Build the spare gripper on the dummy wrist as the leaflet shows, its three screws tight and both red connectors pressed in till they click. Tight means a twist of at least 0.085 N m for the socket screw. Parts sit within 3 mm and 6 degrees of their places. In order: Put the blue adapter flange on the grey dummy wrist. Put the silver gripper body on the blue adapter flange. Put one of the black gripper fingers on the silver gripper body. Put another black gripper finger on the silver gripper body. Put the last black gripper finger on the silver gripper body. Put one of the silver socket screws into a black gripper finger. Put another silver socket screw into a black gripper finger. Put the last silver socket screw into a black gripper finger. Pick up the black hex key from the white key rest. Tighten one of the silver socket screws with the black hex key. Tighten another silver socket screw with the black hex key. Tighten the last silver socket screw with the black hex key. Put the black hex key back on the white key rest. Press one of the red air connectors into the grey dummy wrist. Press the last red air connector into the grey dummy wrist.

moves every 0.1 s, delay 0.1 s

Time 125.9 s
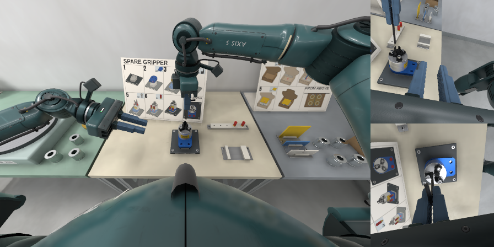C548 R499576339500600499520499402004e570522313 L467572314592539500500500400020e367551259 E500548

R498500503501447501500e498502501
R499500504501447501500
R500500504500449500500
R499502504500455500500
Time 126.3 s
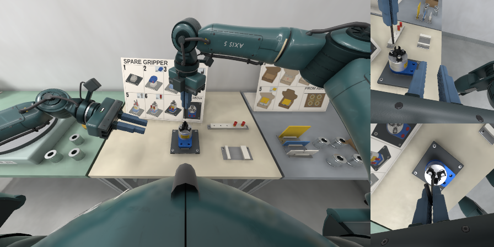C548 R498576341500600500582500443004e569524314 L467572314592539500500500400020e367551259 E500548

R498504503500462500500
R499506502501476500500
R500506500500489500500
R500504500500496500500
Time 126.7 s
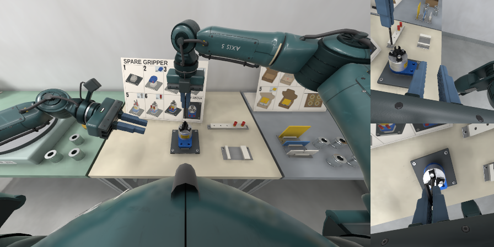C548 R498577342500600499600500493004e568526314 L467572314592539500500500400020e367551259 E500548

R500501500
hold
hold
R500502501500499500500
R500506501500498500500
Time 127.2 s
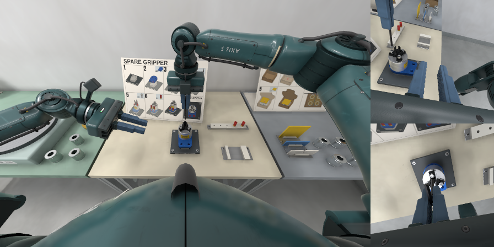C548 R498578342500600499600500496004e568527314 L467572314592539500500500400020e367551259 E500548

R500509501499498500500
R500510501499498499500
R500509501500501499500
R499507500500503500500
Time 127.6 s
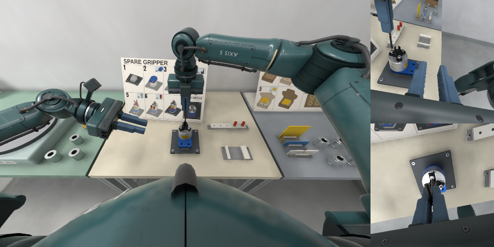C548 R498581342500600498600500499004e567528315 L467572314592539500500500400020e367551259 E500548

R500505500500504500500
R500503500500504500500
hold
hold
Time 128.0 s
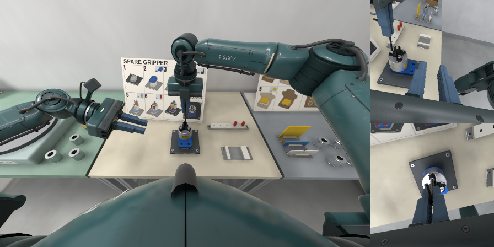C548 R498584342500600498600499494004e567529315 L467572314592539500500500400020e367551259 E500548

hold
R501500500500524500500
R502500500500547500500
R502500499500558500500
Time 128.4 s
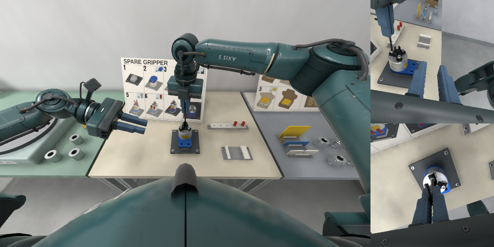C548 R498584342500600498596499472004e568529315 L467572314592539500500500400020e367551259 E500548

R502500499500559500500
R501500499500559500500e501493499
R501500499500559499500
R500500499500560499500
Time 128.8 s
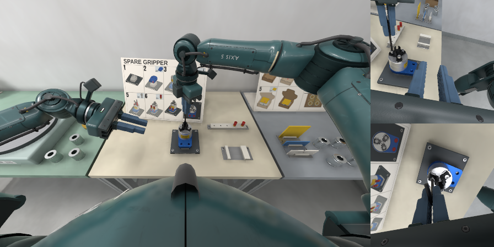C548 R498584342499600499542500409004e569528314 L467572314592539500500500400020e367551259 E500548

R500500498500560500500
R500500498500560500500
R500500498500559500500
R499500499500559500500e498491499
